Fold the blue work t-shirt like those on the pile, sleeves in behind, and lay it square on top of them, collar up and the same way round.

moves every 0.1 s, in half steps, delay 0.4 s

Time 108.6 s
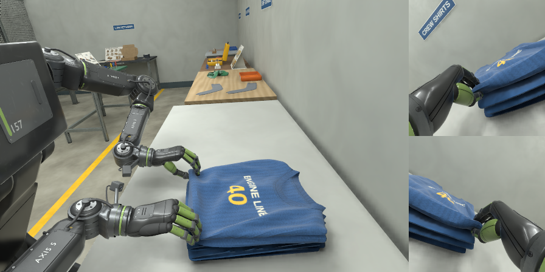C524 R485604350564577509577436497013t515533624i521560625m504561625r487561621l473560609e421575270 L483604407564576496424564491013t515467625i521439625m504439626r488439621l473438609e437550475

R497496500t500496500i500505500m500505500r500505500l500505500 Lt500503500i500495500m500495500r500495500l500495500
R496496499 L496496499m500497500
R496496499t500495500i500505500m500505500r500505500l500505500 L496496499t500505500i500495500m500495500r500495500l500495500
R494496501 L494496501i500496500
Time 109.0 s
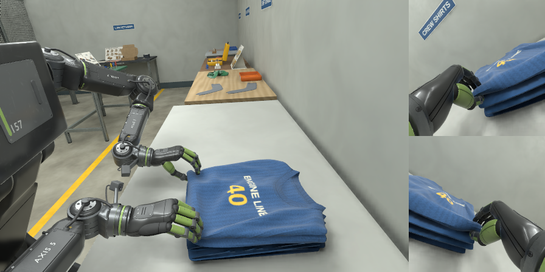C524 R485604350564577509577436497024t515527624i521566625m504566625r487566621l473569609e421575270 L483604407564576496424564491025t515474625i521434626m504434626r487434621l473431609e437549475

R493496499t500495500i500505500m500505500r500505500l500505500 L494496501t500505500i500494500m500495500r500495500l500495500e493506502
R493496499t500496500 L493496499t500504500i500496500
R493496499t500495500i500505500m500505500r500505500l500505500 L493496499t500505500i500495500m500495500r500495500l500495500
R492496501 L493494499
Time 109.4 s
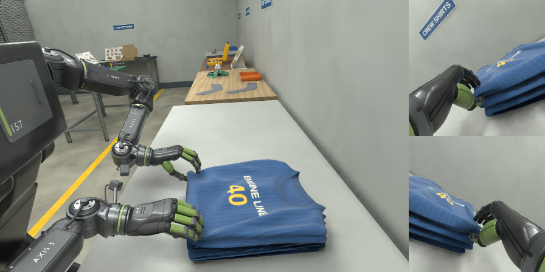C524 R484604349564577509577436497034t515522624i521571625m504572625r487572622l473574609e421575270 L482604406564576496424564491034t515478625i521429626m504428626r487428621l473426609e436550475

R490494500500498500500t500495500i500505500m500505500r500505500l500505500 L490494500499498502500t500505500i500495500m500495500r500495500l500495500
R488494498499498502500 L487496500500498503500i500497500
R488494498500498503500t500495500i500505500m500504500r500505500l500505500 L487494500t500505500i500495500m500496500r500495500l500496500
R488494498t500496500l500503500 L487494500500500503500i500497500l500497500
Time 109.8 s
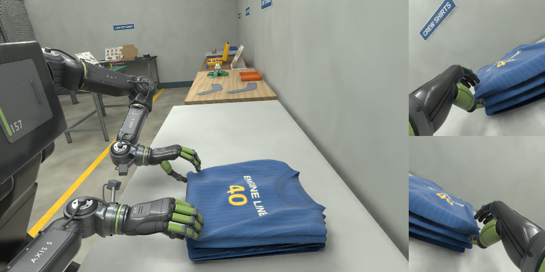C524 R483603349564577509577436497045t515517624i521577625m504577625r487577622l473580609e420575270 L481603407564576496424564491045t515483625i521423626m504423626r487423621l473420609e435550476

R488494498500498503500t500495500i500504500m500505500r500505500l500504500 L488494498t500505500i500495500m500495500r500495500l500496500
R490494500i500503500 L492494501499498502500i500497500l500497500
R494490498499500504500t500496500i500504500m500504500r500504500l500503499e508492496 L494490501499498504500t501504500i500496500m500496500r500496500l500496499
R497488497499498507500 L497488500501498508500
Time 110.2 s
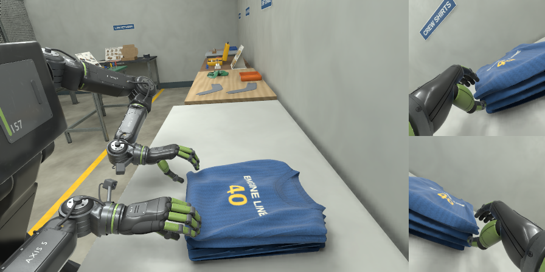C524 R481602349562577510578437498055t515512624i521582625m504582625r487583622l472586609e420574269 L479602406563577497423563491055t515488625i521418626m504418626r487417621l472415609e435551476

R498484499498498512500t500496500i500504500m500504500r500504500l500503499 L500484500500500510500t500504500i500496500m500496500r500496500l500497499
R498480499499498514500 L502480501499500514500
R498474499500498513500t500496500i500504500m500504500r500504500l500506498 L502476501499500514500t500504500i500496500m500496500r500496500l500498499
R500472497500498513500 L502472501500500513500l500498499
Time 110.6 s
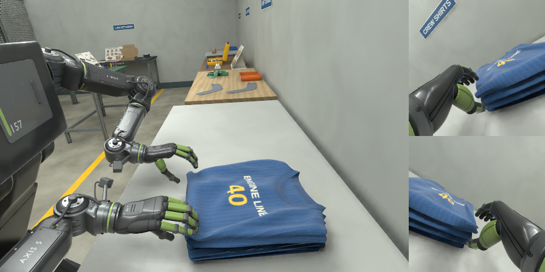C524 R479601349560579511580440499065t515507624i521587625m504587625r487588622l473588610e421572267 L477601406561579497421560490065t515493625i521413626m504413626r487412621l472410609e435550477

R498472499499498514500t500496500i500504500m500504500r500503500l500504498 L502472501500500513500t500504500i500496500m500496500r500497500l500497499e507470511
R500472500499498514500 L502472501499500514500l501499500e505470509
R500472500500498513500t500497500i500503500m500503500r500503500l499503499 L502472501499500514500t500503500i500497500m500497500r500497500l500498499e502472510
R501470498498498512500 L503470503498500512500l500498499e502470510
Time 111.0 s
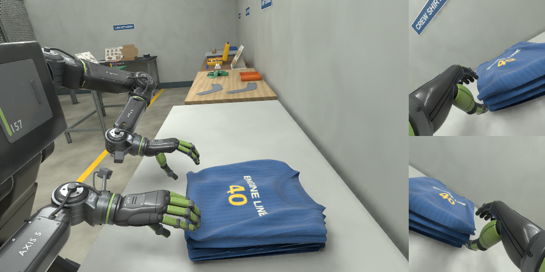C524 R479597349552585511585448500073t515503624i521591625m504591625r487592622l473593608e423570266 L478597407552585497415552489073t515497625i521409626m504409626r487408621l472408608e435545479

R503470497500498510500t500498500i500502500m500502500r500503500l499504498 L503470503500500510500t500502500i500498500m500498500r500497500l500497499
R505472497500500510500 L505470504500502510500
R507472498497500510500t500497500i500502500m500502500r501502500l500503499 L506470502500502510500t500502500i500498500m500498500r500498500l500496498
R508470499497498510500 L507470504500500510500t500502500l500498499
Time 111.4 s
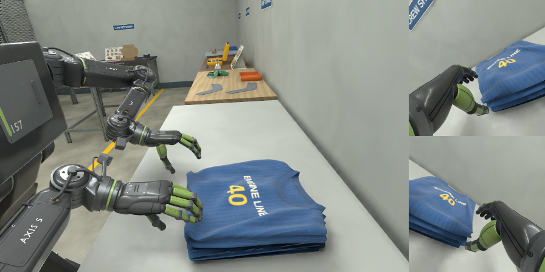C524 R479591348542590511590457502081t515499624i521595625m504595625r487595622l472594607e428567266 L478592407543590496410543489081t515501625i521405626m504405626r487405621l473406607e436538481

R511468499500498510500t500498500i500502500m500502500r500502500l500505498 L510470503501500511500t500503500i500498500m500498500r500498500l500498499
R514468496500500510500e527474502 L512468505501502511500t500502500
R515468497498500509500t501498500i500502500m500503500r500502500l500503499 L513466506500500510500t500502500i500498500m500497500r500498500l500498499
R518466497497500510500 L515466507500500510500
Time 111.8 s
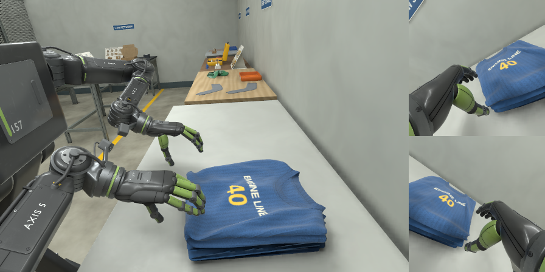C524 R480586348535593510593465504086t515496624i521597625m504597625r488598622l472596607e432564267 L479586408536593495407536490086t515503625i521402626m504403626r487402621l473402606e436533483

R518466497498498512500t500498500i500502500m500503500r500502500l500501499 L518468507500500510500t500502500i499498500m501497500r500497500l500498499e500464503
R521464496500498510500r500502500 L519466505500502510500
R525466495498500509500t500498500i500502500m500502500r500503500l499503498 L519464508500502510500t500502500i500499500m500498500r500498500l500499499
R525466495498500509500l499504498 L519464508500500510500
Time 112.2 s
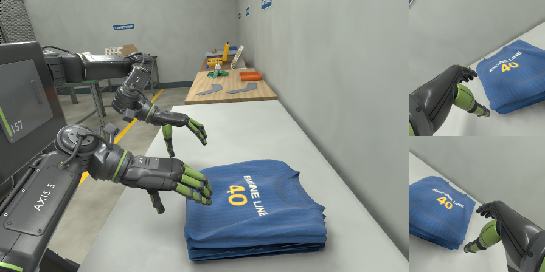C524 R484579347528596509596472504091t515494624i521600625m504600625r488600622l472600605e438559268 L482579409528596495404528490091t515506625i522400626m503400626r487400621l472400605e435526485

R527462496500500510500t500498500i500502500m500502501r500502500l499505497 L522464508501500508500t500502500i500498500m500498500r500498500l500498499
R527462496498500512500 L522462508502500510500
R529462496497498510500t500498499i500501499m500502500r500502500l500504498 L524462509501500511500t500502499i500498499m500498499r500497500l500498499
R531460494498498509500t500499500 L525460507500502510500
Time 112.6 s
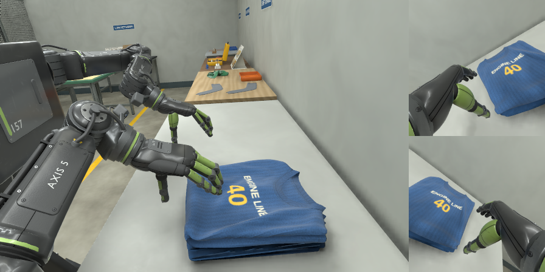C524 R489572346520598508598480505096t515491624i521603625m504602625r488603622l473598605e443554269 L486572410521598495402520491096t515509624i521398625m504398626r487398622l472399604e435519486

R532460495500500510500t500498500i500503499m500502500r500502500l499504498 L526458509500502510500t501502500i500496499m500498500r501498500
R533460494500500510500 L525460510500500510500m500498500
R528464494499500507500m500501500 L522464508499500507500t500501500
R513480497499500504500 L510480503
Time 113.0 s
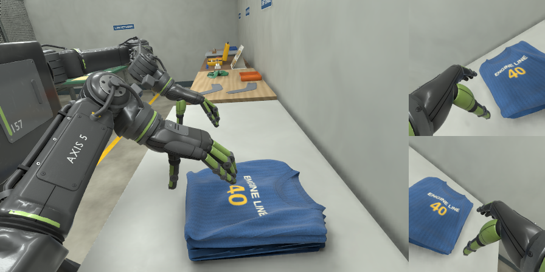C524 R495565345512599507599488507096t515489623i521602625m504605626r487605622l473601604e448548272 L492565412513599496401512491096t515510623i521399626m504396625r487395622l472397603e435514485

hold
R498498499 L496498499500500500500
hold
hold
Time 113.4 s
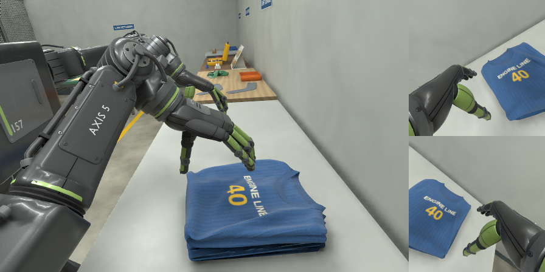C524 R502557344505600506600495507096t515488623i521605624m504606626r487607622l472604602e452544274 L497557414506600495400506492096t515512623i521396625m504394625r488393622l472397603e435511485

hold
hold
L500500500
hold
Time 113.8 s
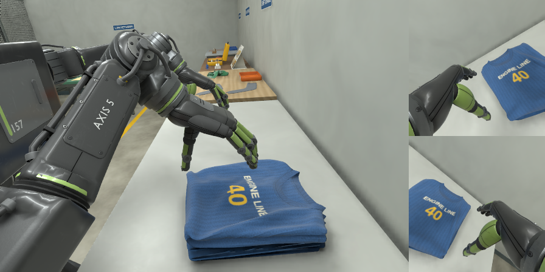C524 R502557344505600506600495507096t515488623i521605624m504606626r487607622l472604602e452544275 L497557414506600495400506492096t515512623i521396625m504394625r488393622l472397603e435511485

hold
hold
hold
hold
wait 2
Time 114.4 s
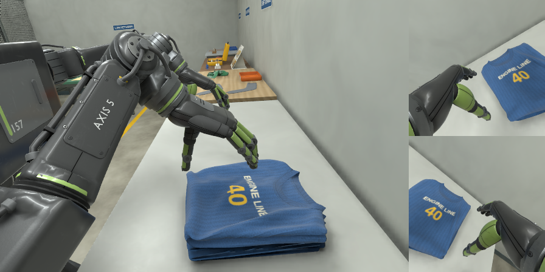C524 R502557344505600506600495507096t515488623i521605624m504606626r487607622l472604602e452544275 L497557414506600495400506492096t515512623i521396625m504394625r488393622l472397603e436511485

hold
hold
hold
hold
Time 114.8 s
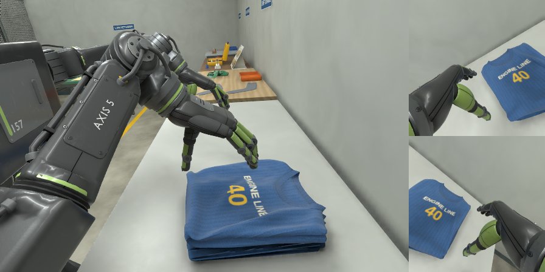C524 R502557344505600506600495507096t515488623i521605624m504606626r487607622l472604602e452544275 L497557414506600495400506492096t515512623i521396625m504394625r488393622l472397603e436511485

hold
hold
hold
hold
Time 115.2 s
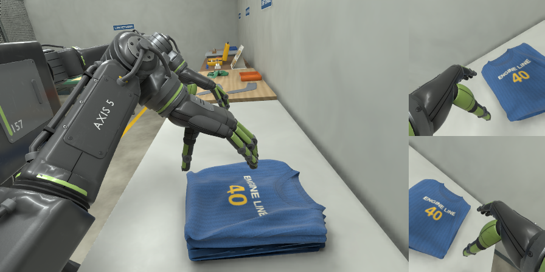C524 R502557344505600506600495507096t515488623i521605624m504606626r487607622l472604602e452544275 L497557414506600495400506492096t515512623i521396625m504394625r488393622l472397603e436511485

done
